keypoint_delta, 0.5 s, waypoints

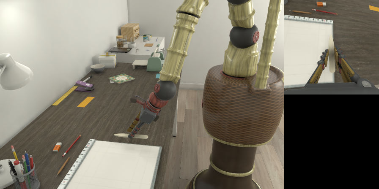R -60 602 915, -49 83 25, 17 -19 97, 20. Camera 693, -1 42 91, 100 3 0

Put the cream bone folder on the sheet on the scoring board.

R448511388502499511501503495
